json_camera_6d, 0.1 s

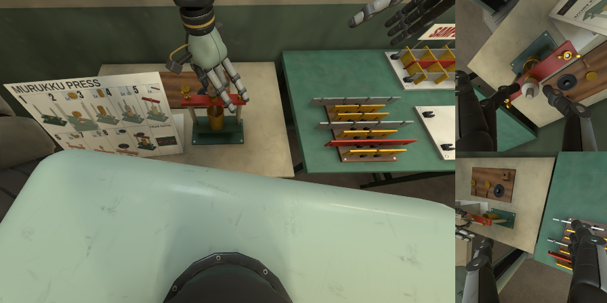R 319 -267 318, -36 13 92, 91 -17 38, 126, tips 0 -75 145, 23 74 147, 0 74 147, -23 74 147. L -43 -177 420, 6 39 92, -72 -62 31, 38, tips 0 29 145, 23 -101 131, 0 -27 147, -23 -102 129. Base. Head 9 69. Camera 1346, 0 -36 -93
{"right": {"position": [0.319, -0.267, 0.318], "rotation": [-0.206, -0.977, 0.060, 0.911, -0.169, 0.375], "gripper": 0.126, "thumb": [0.000, -0.075, 0.145], "index": [0.023, 0.074, 0.147], "middle": [0.000, 0.074, 0.147], "ring": [-0.023, 0.074, 0.147]}, "left": {"position": [-0.043, -0.177, 0.420], "rotation": [-0.692, 0.678, -0.246, -0.719, -0.620, 0.315], "gripper": 0.038, "thumb": [0.000, 0.029, 0.145], "index": [0.023, -0.101, 0.131], "middle": [0.000, -0.027, 0.147], "ring": [-0.023, -0.102, 0.129]}, "base": [0.000, 0.000, 0.000], "head": [0.149, 1.202]}

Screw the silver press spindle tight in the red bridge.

{"right": {"position": [0.319, -0.266, 0.317], "rotation": [-0.206, -0.977, 0.060, 0.911, -0.169, 0.375], "gripper": 0.126, "thumb": [0.000, -0.075, 0.145], "index": [0.023, 0.074, 0.147], "middle": [0.000, 0.074, 0.147], "ring": [-0.023, 0.074, 0.147]}, "left": {"position": [-0.043, -0.177, 0.419], "rotation": [-0.253, 0.906, -0.339, -0.965, -0.210, 0.160], "gripper": 0.038, "thumb": [0.000, 0.029, 0.145], "index": [0.023, -0.103, 0.129], "middle": [0.000, -0.027, 0.147], "ring": [-0.023, -0.102, 0.129]}, "base": [0.000, 0.000, 0.000], "head": [0.149, 1.201]}
